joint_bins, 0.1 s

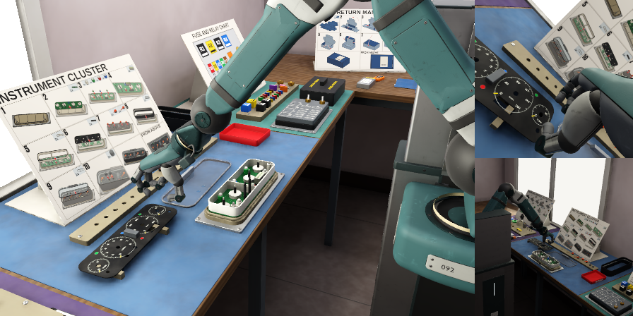R joints 87 31 110 0 0, 102 -579 41, 0 -4 -100, 4 -100 4, 25, tips 16 19 107, 16 74 107, 6 43 74. Torso joints 506. Base. Camera 751 -103 514, -82 -37 -43, -41 91 -1

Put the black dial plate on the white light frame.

128 128 128 128 128 66 128 128 128 128 128 128 128 128 128 128 148 128 128
